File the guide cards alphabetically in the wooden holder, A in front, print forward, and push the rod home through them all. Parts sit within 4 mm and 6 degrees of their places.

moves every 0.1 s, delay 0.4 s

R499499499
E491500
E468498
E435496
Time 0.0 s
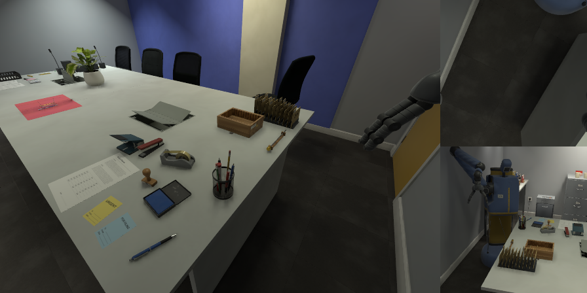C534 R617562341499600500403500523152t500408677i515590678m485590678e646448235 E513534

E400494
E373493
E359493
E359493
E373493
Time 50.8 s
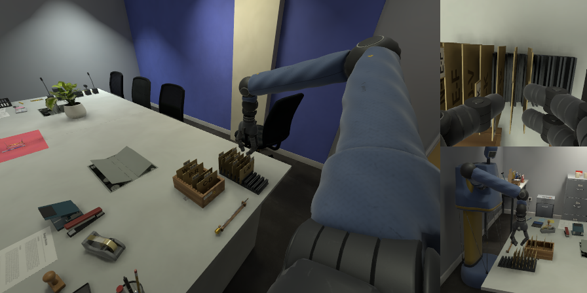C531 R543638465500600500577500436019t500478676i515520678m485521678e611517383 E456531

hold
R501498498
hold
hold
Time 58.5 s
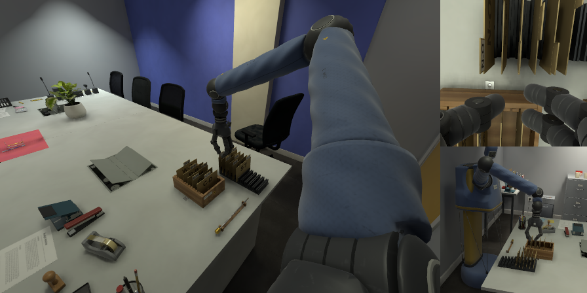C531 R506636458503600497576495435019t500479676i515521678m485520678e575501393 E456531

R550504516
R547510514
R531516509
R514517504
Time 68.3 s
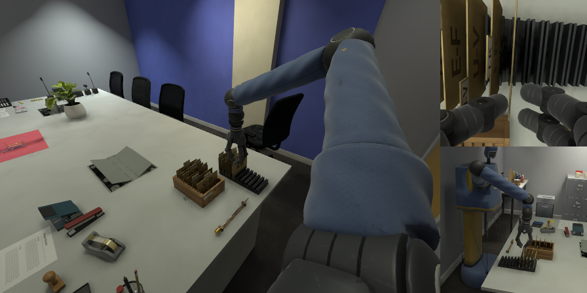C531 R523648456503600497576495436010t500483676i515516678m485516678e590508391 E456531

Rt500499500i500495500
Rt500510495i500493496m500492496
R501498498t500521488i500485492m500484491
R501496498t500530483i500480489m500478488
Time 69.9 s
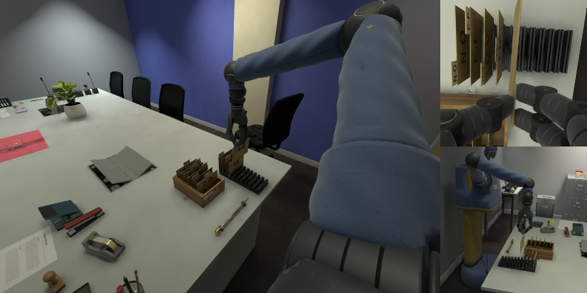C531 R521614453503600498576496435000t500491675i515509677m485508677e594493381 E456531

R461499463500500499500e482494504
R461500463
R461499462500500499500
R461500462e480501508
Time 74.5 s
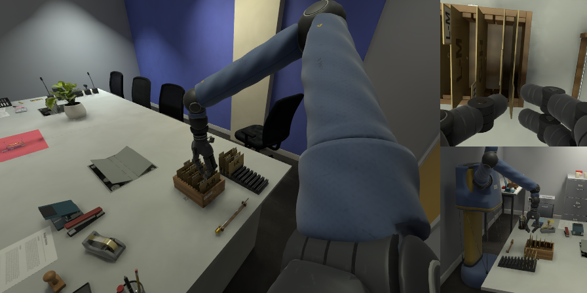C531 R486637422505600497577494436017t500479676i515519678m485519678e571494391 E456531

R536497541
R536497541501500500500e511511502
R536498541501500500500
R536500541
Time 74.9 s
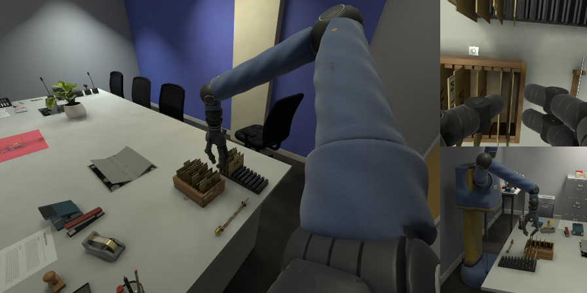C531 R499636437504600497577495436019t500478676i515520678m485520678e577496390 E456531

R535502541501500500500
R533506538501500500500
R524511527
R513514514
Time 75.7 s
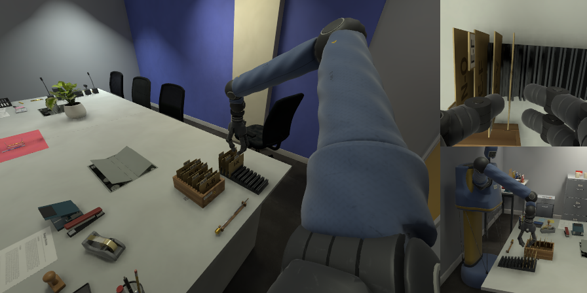C531 R526641469503600496576495436019t500478676i515520678m485520678e582504391 E456531

hold
hold
hold
R499498498
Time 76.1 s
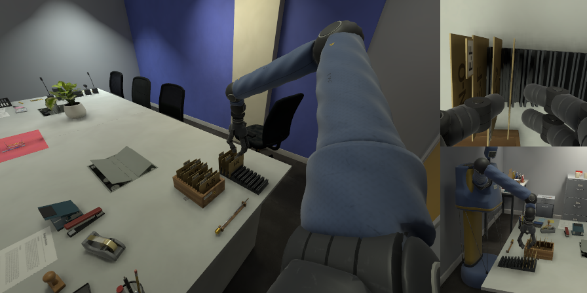C531 R526642470503600497576496436019t500478676i515520678m485520678e582504392 E456531

hold
hold
hold
R500505499t500504500i500496500m500496500
R500511498
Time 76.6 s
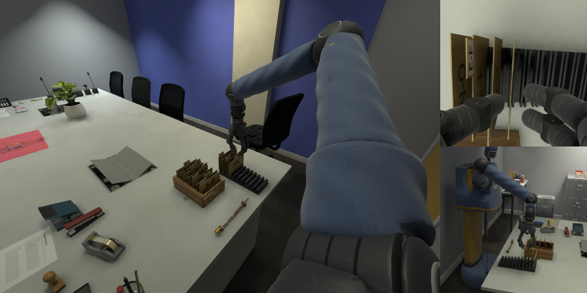C531 R526642470503600497576496436019t500478676i515520678m485520678e582504392 E456531

R500514498m500496500
R500511498500501501500t500504500i500496500m500496500
R500507498i500496500m500496500
R501504498500500500500t500503500m500496500
R501500498t500503500i500496500m500496500
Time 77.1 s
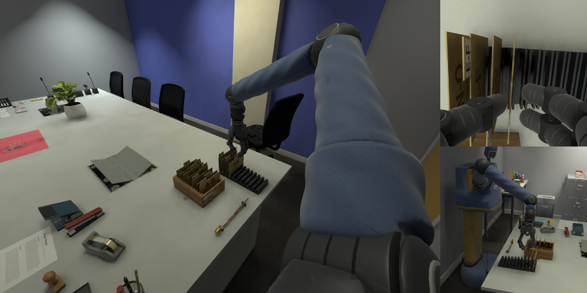C531 R526646470504600497576495435013t500482676i515517678m485517678e582506393 E456531

Rt500503500i500496500m500496500
Rt500503500i500496500m500496500
R501498498t500503500i500496500m500495500
Rt500501500i500496500
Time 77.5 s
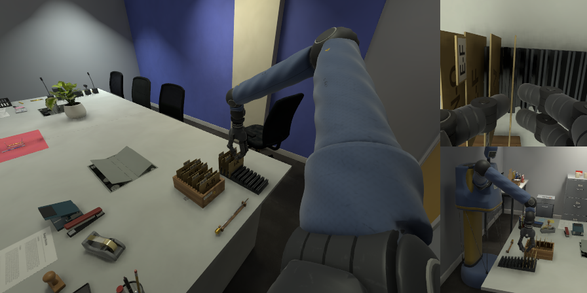C531 R526649469503600497576495435005t500485676i515513678m485513678e581507394 E456531

R500495498t500509496i500493497m500493497
R500486498t500520490i500486493m500485493e501501500
R500474498t500528483i500480489m500479488
R500460499t500527485
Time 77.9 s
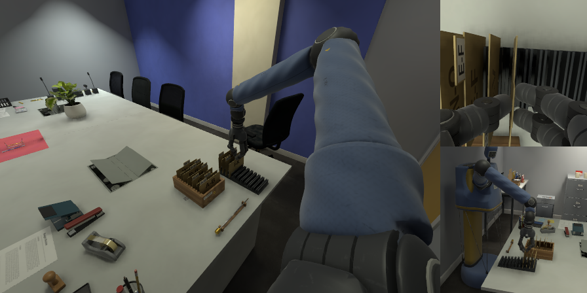C531 R526649469503600497576495435000t500487676i515510678m485509678e582507393 E456531

R500449498t500527485i500480490m500478489
R499444498m500479489
R499444497500500499500
R493447494
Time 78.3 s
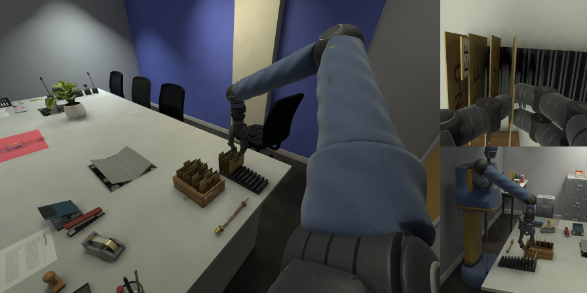C531 R526642469503600497576496435000t500490675i515508677m485508677e584506392 E456531

R485452489501500498500e490480492
R472463481
R463476474
R457488471500500499500
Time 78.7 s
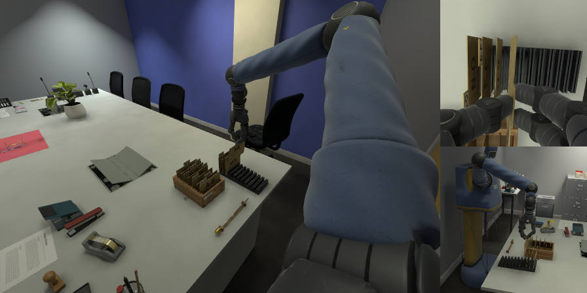C531 R526620469503600497576496435000t500490675i515508677m485508677e585495387 E456531

R455496470500500499500
R454498470500500499500
R455498469
R455498469500500500500
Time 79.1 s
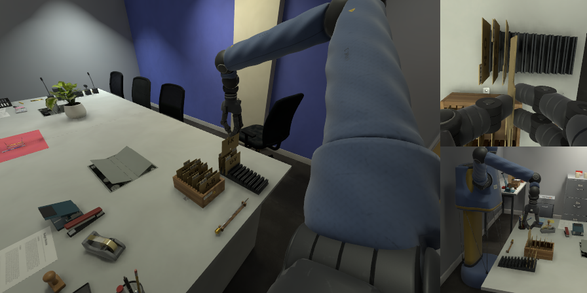C531 R514607461505600499576496435000t500490675i515508677m485508677e581486383 E456531

R455499469500500500500e475499506
R455504470500500499500e472502508
R458512472
R468527478500500500500
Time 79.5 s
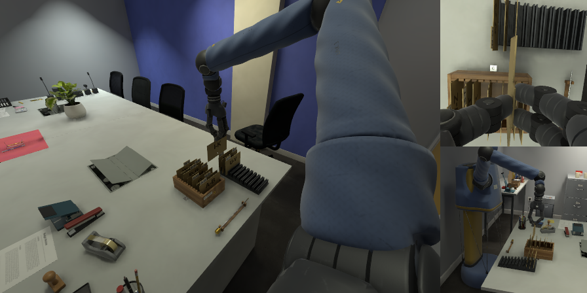C531 R493607448507600499576494435000t500490675i515508677m485508677e569481383 E456531

R481539486
R492545493
R498542498
R500531499
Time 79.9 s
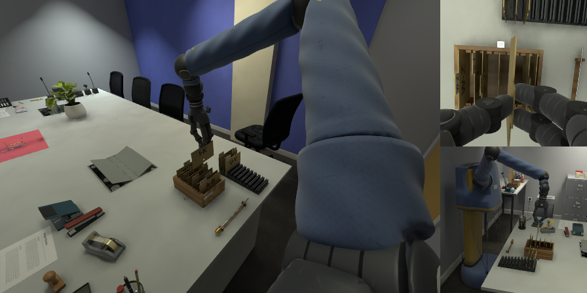C531 R478611438508600500576493435000t500490675i515508677m485508677e560481385 E456531

R500519499
R500508498
hold
hold
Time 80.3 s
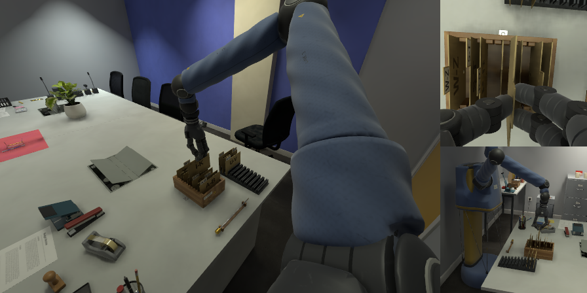C531 R474630435508600500576493435000t500490675i515508677m485508677e553490391 E456531

hold
hold
R501502498
R501506498499500499500
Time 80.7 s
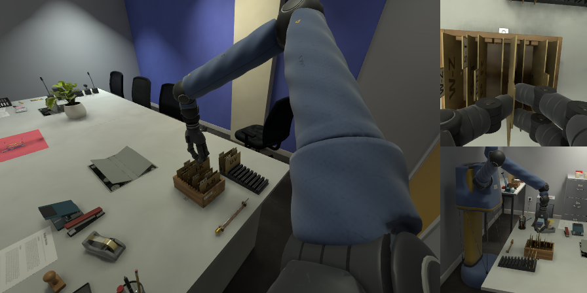C531 R474633435508600500576494435000t500490675i515508677m485508677e553491392 E456531

R500508497
R498507497e496510506
R500508498500500501500
R502509500499500502500
R503512501498500502500
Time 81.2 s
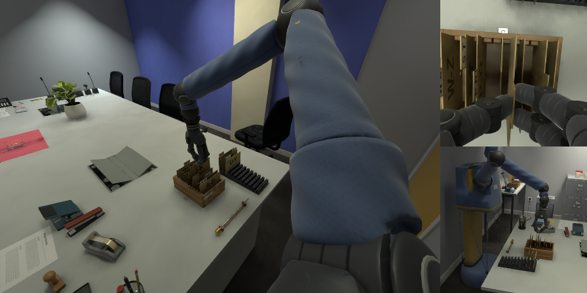C531 R474635435509600499576493435000t500490675i515508677m485508677e552492393 E456531

R502515502498500502500
R502517502498500502500
R501516501
R501512499
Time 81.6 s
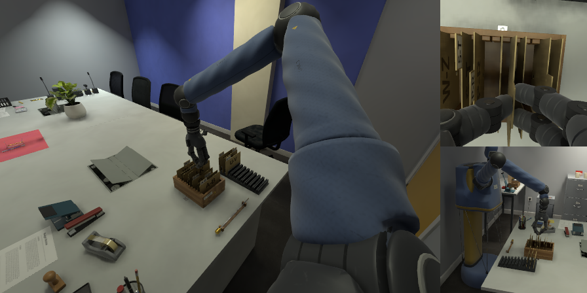C531 R475639435507600498576493435000t500490675i515508677m485508677e553496395 E456531

R500508498
R500503498
hold
hold
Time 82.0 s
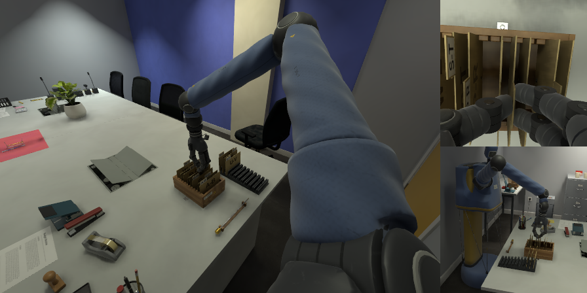C531 R475647436506600495576493435000t500490675i515508677m485508677e553500397 E456531

Rt500514494i500489495m500489495
R499497499t500501500i500499500m500499500
R500493499t500499500i500501500m500501500
R500489499t500498500i500503500m500503500
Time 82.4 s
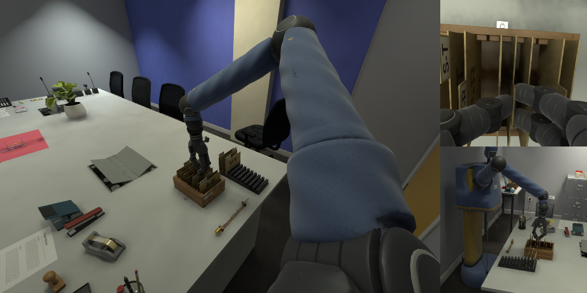C531 R475648436505600495576493435000t500490675i515508677m485508677e553501397 E456531

R501480499t500497499i500503499m500503499
R504473501t500492500i500509500m500510500
R517472511t500490500i500509500
R532478521500500501500t500493501i500508501e525500496
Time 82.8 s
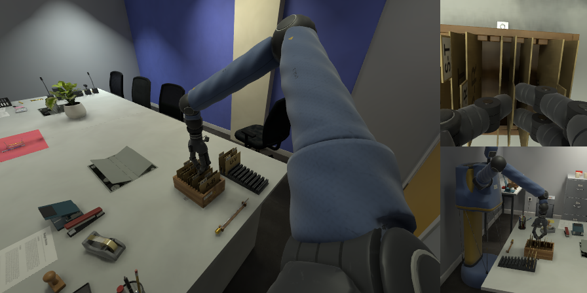C531 R475646436505600495576493435000t500487676i515510678m485510678e554500396 E456531

R542488529e530506498
R545495531m500502500e526509499
R545498531501500500500
R543499530
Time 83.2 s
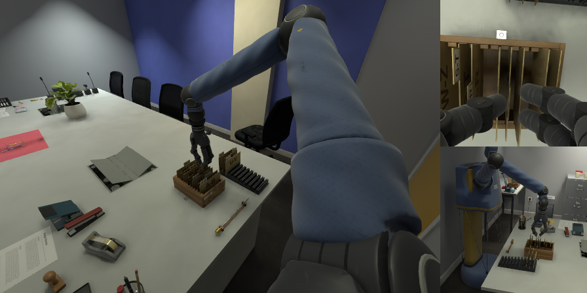C531 R482637441504600495576494435018t500479676i515519677m485519678e561496394 E456531

R543501530502500500500
R541505529
R530510521
R516512511
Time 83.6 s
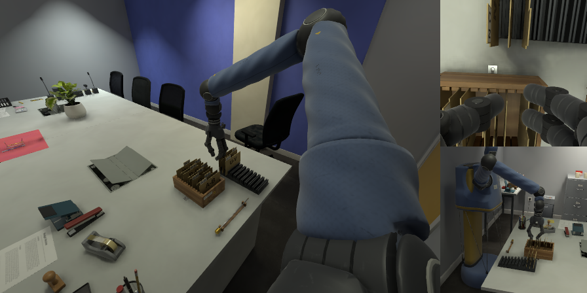C531 R500636454503600495576495435020t500478676i515520678m485521678e572498392 E456531

R506508503
hold
hold
hold
